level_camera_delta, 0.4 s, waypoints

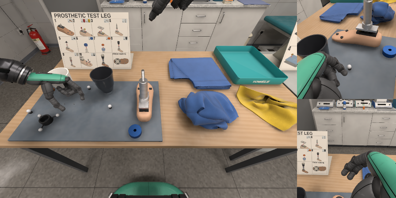R 19 85 347, -56 80 21, 27 -6 96, 40, tips 14 19 124, 24 74 125, 7 74 126, -10 41 66, -21 39 60. L -278 343 267, 32 88 -34, -73 0 -68, 37, tips 15 -12 124, 15 -82 125, 6 -44 74, -10 -40 66, -21 -39 60. Base. Head 0 42. Camera 1267, 0 77 64, 100 0 0

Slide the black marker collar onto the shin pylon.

R511595537498451490500t500499500i501501500m500501500l500500500 L357550494500467500501t500500500i500500500m500500500r500500500l501501500 B500500500
